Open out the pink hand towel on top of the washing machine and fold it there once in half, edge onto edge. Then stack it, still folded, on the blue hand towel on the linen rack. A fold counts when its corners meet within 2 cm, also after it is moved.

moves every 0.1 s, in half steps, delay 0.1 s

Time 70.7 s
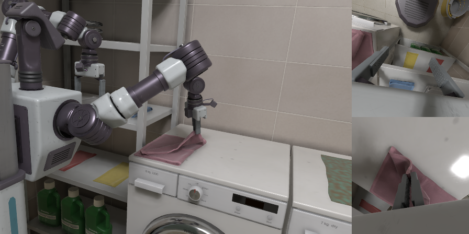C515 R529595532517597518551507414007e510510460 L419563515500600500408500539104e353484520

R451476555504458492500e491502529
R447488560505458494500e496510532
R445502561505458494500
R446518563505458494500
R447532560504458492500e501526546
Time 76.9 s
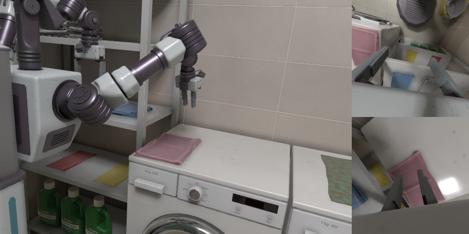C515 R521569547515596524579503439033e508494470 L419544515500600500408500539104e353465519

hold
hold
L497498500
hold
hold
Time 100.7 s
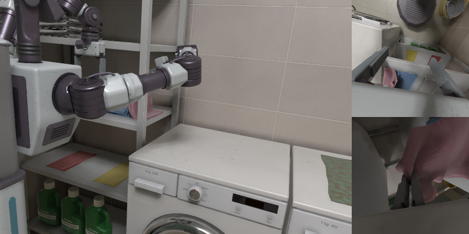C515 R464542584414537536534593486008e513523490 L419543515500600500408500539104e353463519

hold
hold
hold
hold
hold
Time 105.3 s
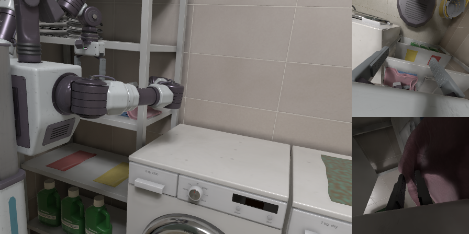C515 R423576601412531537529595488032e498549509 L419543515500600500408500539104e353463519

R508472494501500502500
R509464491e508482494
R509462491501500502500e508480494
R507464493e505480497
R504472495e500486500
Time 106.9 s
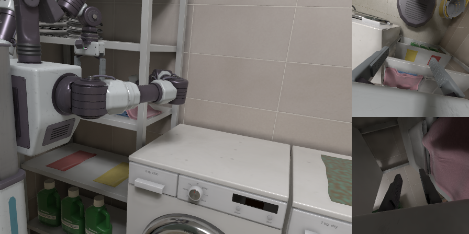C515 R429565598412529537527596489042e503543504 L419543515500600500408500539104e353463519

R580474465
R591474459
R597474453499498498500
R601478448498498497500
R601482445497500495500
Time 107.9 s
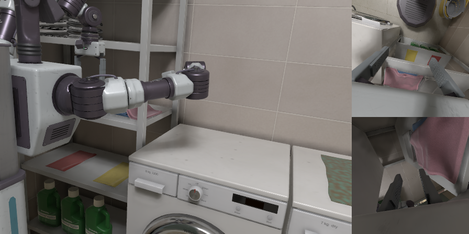C515 R475557575414536537533593486042e520530480 L419543515500600500408500539104e353463519

R601494438496498488500
R600494436495500489500
R591494442496500491500
R580496450496500491500
R558496464
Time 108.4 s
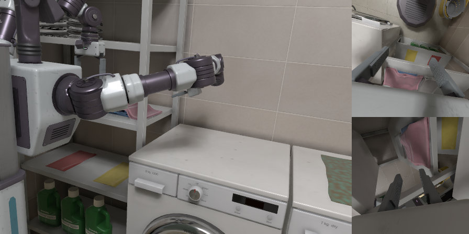C515 R500556561417544535540590483042e520519474 L419543515500600500408500539104e353463519

R534498476498498494500
R515500487
hold
R497498500499500498500
hold
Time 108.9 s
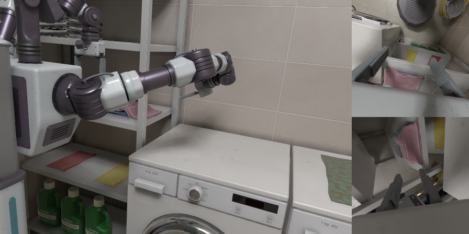C515 R507556557418547534543589482042e519517474 L419543515500600500408500539104e353463519

hold
hold
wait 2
R494500499
hold
hold
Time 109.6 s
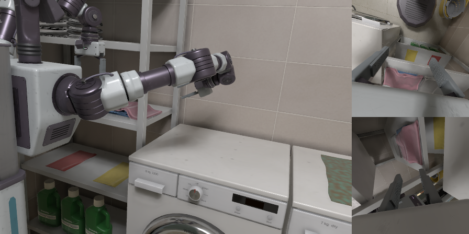C515 R506556557419547534543588482042e519517474 L419543515500600500408500539104e353463519

hold
hold
hold
hold
hold
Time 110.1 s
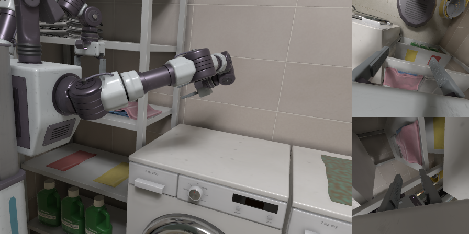C515 R507556557419547534543588482042e519517474 L419543515500600500408500539104e353463519

hold
hold
hold
hold
hold
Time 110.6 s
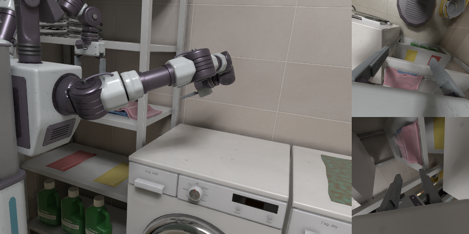C515 R507556557419547534543588482042e519517474 L419543515500600500408500539104e353463519

done
